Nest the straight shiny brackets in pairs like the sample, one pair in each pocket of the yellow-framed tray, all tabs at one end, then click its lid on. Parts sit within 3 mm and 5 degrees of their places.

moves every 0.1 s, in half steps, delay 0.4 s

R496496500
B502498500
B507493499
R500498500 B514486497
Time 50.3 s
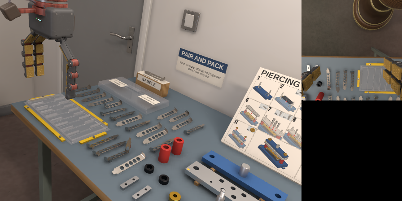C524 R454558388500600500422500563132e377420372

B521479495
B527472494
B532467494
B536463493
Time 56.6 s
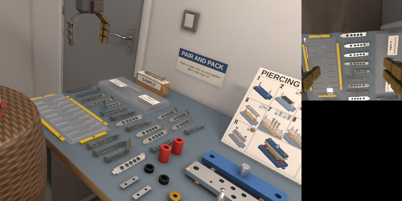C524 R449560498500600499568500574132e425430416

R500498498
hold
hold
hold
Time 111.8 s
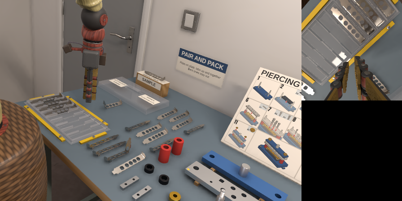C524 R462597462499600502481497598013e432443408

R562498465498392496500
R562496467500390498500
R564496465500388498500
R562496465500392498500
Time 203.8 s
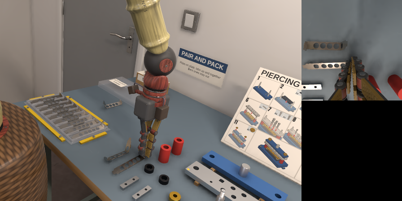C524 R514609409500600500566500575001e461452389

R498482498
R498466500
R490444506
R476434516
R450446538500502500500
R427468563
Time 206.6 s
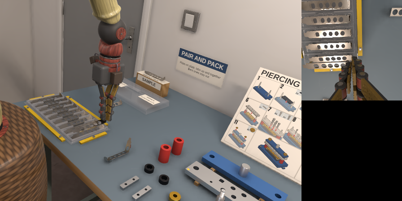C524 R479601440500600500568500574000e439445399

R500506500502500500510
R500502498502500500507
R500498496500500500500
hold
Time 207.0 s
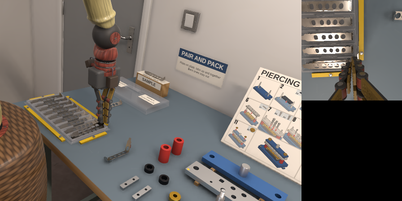C524 R477605441503600503567496575000e439446400

hold
hold
hold
hold
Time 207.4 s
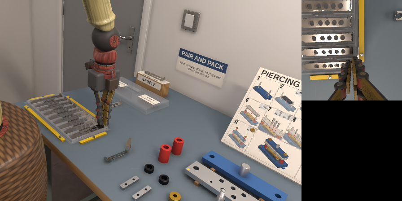C524 R477606441503600504567495574005e439447400

R500484498500500500529
R500466500
R504448514
R508444530
R517458562
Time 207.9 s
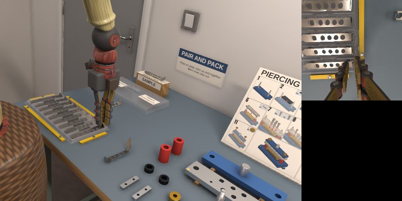C524 R477606441502600503567496574013e439447400

R525480588
R531494602498500502500
R531498606
R529496606500500500500
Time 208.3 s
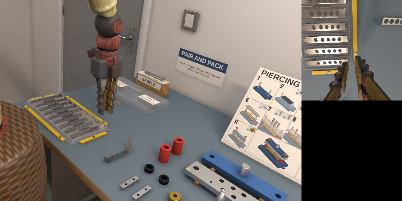C524 R478596446503600504567495574018e435443397

R527494604500500500500
R529494604
R529496606
R531498606500500502500
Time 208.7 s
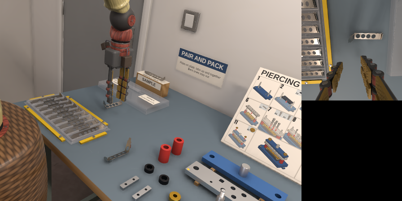C524 R485595469502600502567498575042e441447409

R529498606
R529498602
R527496594502502500500
R519494568
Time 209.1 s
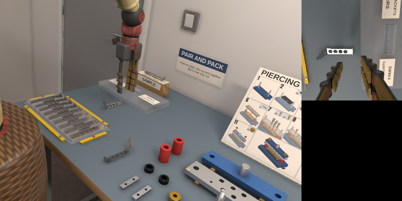C524 R491595492501600500567499575042e446455423

R512494542
R506494516
R502494502
hold
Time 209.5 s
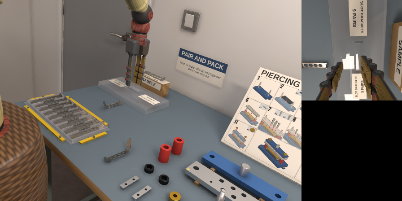C524 R497595512500600499567501574042e452466437

hold
R498516498500500500496
R498532496
R498538494
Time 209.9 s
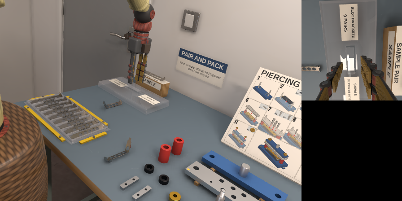C524 R498594518500600500567500574042e453469441

R498530496
R498522496
R498512496
hold
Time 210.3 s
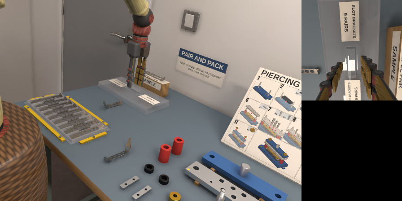C524 R498600518500600500567500574042e453471442

R500498496
R500496498500500500484
hold
hold
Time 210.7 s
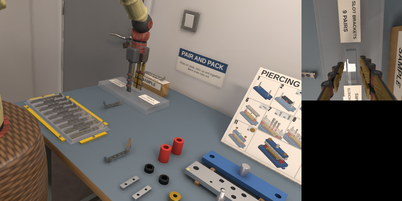C524 R498604518500600500567500574038e454474443

hold
R500496496
hold
hold
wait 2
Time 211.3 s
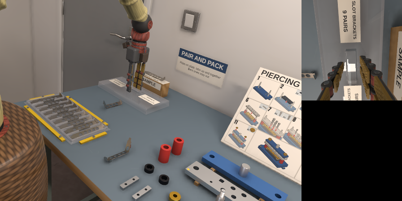C524 R498604518500600500567500574038e454474443

hold
hold
hold
hold
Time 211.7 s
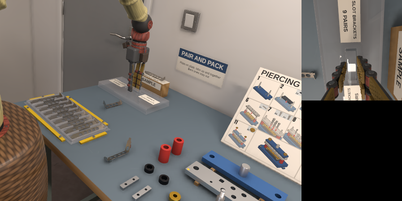C524 R498604518500600500567500574024e454474443

hold
R500496496
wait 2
R500482496
R500464496
R500440496
R496426492
R484430480
R468450460
R445474432
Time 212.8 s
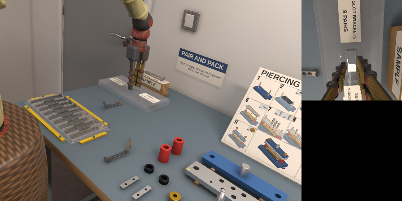C524 R498601518500600500567500574024e453472442

R431488413
R421496403
R421496401
R421498403
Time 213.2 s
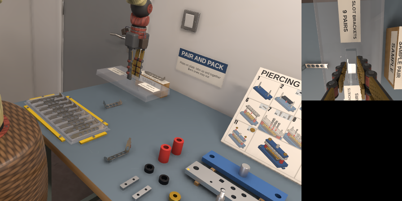C524 R494588513500600500567500574024e449462435

R421498403
R421498403
R421500403
R423510405
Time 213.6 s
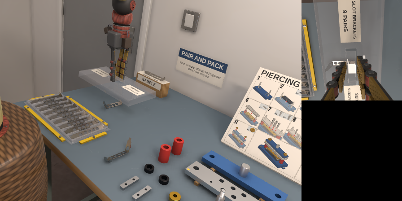C524 R478587494501600501567499574024e439451422

R429522411
R447528432
R468526458
R486514480
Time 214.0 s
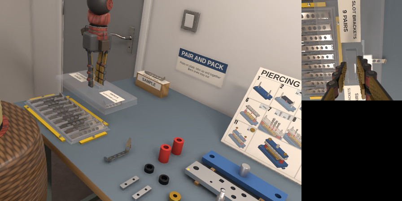C524 R460587474501600501567499574024e428443407

R496502492
hold
hold
R486502484
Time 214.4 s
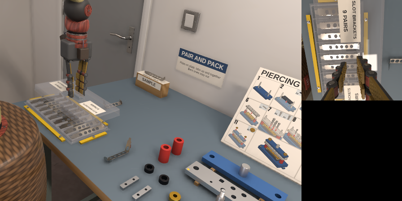C524 R449593459501600500568499574024e424441401

R472510470
R472516470
R482516478
R492514490
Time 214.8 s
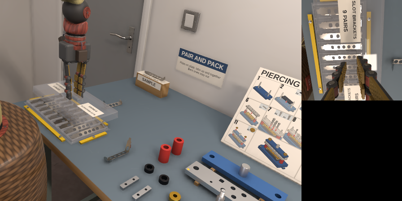C524 R448594458500600500567500574024e423441400

R498512496
R500512498
R500512496
R500512496
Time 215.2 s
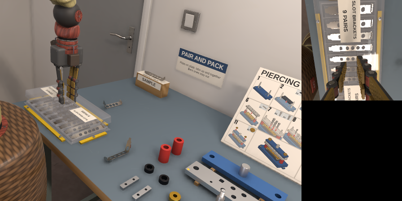C524 R443597453500600500568500574024e422441399

R500512496
hold
R500500498
hold
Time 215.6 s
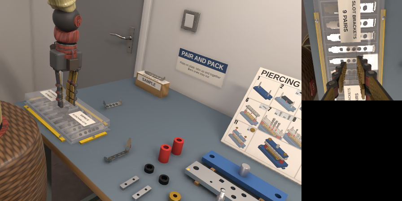C524 R443600453500600500568500574024e423443402

hold
R500500498
R500506498
R500510498
R502514498500500500497
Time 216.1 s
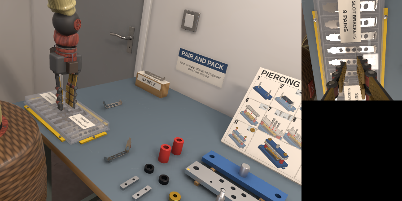C524 R442603453500600500568500574024e423444403

R502516498
R500520498
hold
hold
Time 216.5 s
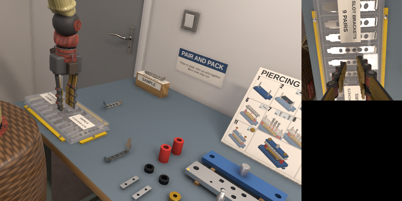C524 R442604453500600500568500574024e424444404

hold
hold
hold
hold
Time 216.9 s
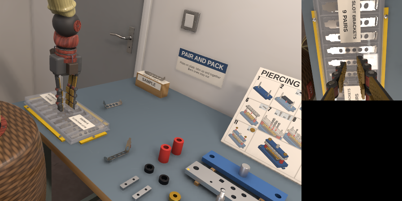C524 R442604453500600500568500574024e424445405

R500508498
R500498498
R500494498
R500492496
hold
R500492496
hold
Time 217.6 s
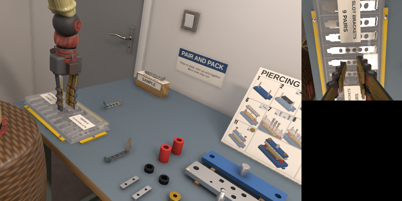C524 R443604453500600500568500574024e424444405

hold
hold
R500498498
R500500496500500500512
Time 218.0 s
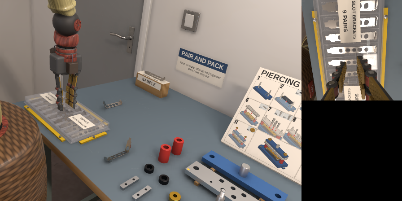C524 R442603453500600499568500574024e424444404

hold
hold
hold
R500498498
hold
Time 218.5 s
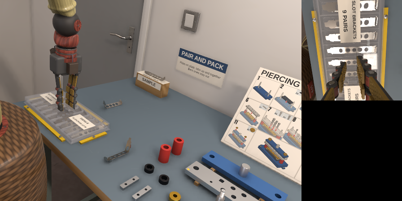C524 R442604453500600499568500574024e424444404

R500496498500500500534
R500484498
R500468498
R500442498
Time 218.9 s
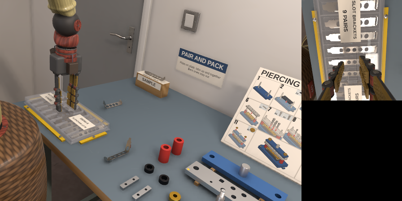C524 R442604453500600499568500574035e424444404

R498422502
R492412514
R484412528
R478416540500500500500
